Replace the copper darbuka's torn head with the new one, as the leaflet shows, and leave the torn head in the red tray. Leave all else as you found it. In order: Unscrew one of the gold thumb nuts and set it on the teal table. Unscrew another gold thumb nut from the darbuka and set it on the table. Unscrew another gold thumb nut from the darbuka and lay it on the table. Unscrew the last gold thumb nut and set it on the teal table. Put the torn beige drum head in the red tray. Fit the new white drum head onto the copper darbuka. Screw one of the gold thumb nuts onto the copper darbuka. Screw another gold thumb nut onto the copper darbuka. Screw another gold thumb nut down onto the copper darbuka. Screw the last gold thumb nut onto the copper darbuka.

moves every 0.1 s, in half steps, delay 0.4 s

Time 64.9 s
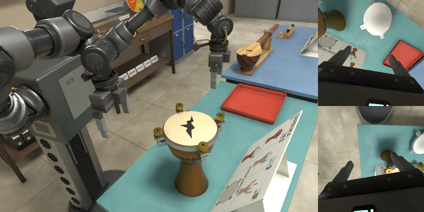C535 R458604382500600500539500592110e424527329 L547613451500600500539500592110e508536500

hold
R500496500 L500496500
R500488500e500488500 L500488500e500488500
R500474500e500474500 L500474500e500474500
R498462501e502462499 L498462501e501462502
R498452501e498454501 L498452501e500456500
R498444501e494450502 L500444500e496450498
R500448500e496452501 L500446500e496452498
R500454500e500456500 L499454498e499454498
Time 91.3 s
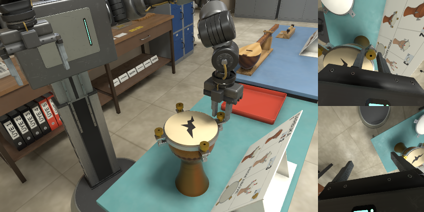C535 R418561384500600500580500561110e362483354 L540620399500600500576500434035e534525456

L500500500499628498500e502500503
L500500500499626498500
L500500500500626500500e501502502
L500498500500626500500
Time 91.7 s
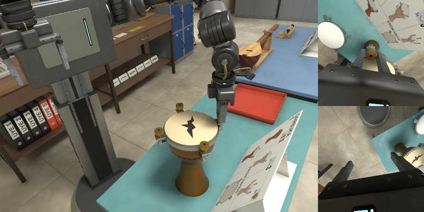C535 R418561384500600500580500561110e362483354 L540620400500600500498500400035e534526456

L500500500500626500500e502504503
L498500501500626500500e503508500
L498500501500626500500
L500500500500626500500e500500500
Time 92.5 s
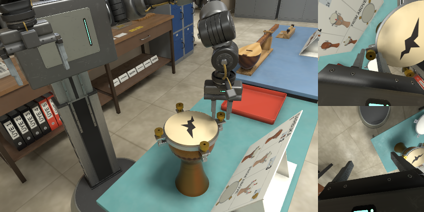C535 R418561384500600500580500561110e362483354 L540620400500600500406500533035e534526456

L500500500500532500500
hold
L500500500
hold
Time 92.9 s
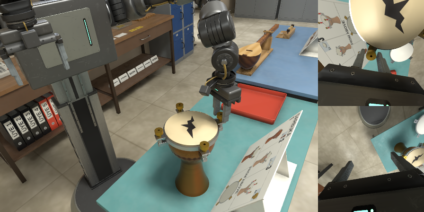C535 R418561384500600500580500561110e362483354 L540620399500600500464500593035e534525456

L500498500500500500486
hold
hold
hold
hold
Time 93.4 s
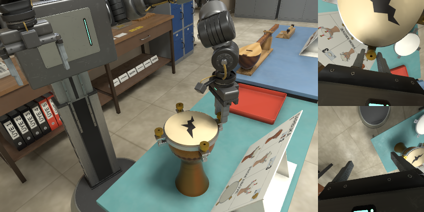C535 R418561384500600500580500561110e362483354 L540620399500600500477500597035e533524456

hold
L498500501500474500500
L498500501500426500500
L500500500500390500500
L500500500500374500500
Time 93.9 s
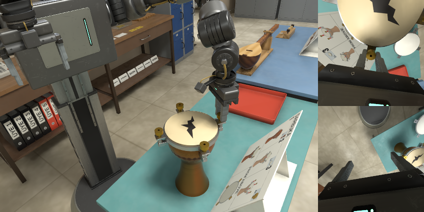C535 R418561384500600500580500561110e362483354 L540620399500600500477500597026e533524456

L500500500500374500500
L500500500500374500500
L499500498500374500500e502510499
L499500498500374500500e499498498
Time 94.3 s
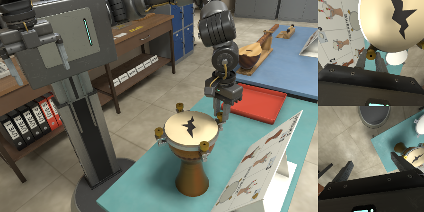C535 R418561384500600500580500561110e362483354 L540620400500600500431500572026e534527456

L499500498500374500500e499498498
L500500500500374500500e500500500
L498500501500374500500e501502502
L498500501500374500500e499496498
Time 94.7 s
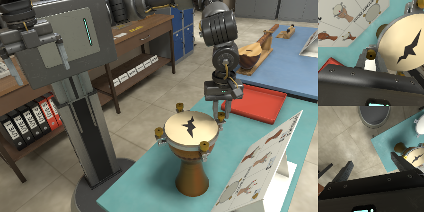C535 R418561384500600500580500561110e362483354 L540619400500600500400500492026e536531457

L498500501500372500500
L500500500500372500500e499500498
L499500498500374500500e499500498
L499500498500376500500e498496497
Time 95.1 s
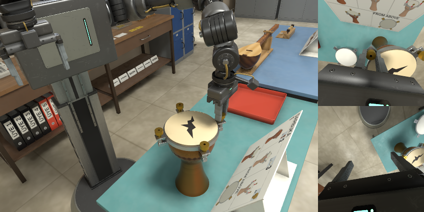C535 R418561384500600500580500561110e362483354 L540619400500600500443500418026e536531457

L499500498500372500500e501502502
L499500498500374500500e500500500
L499500498500374500500e499498498
L499500498500374500500e500500500
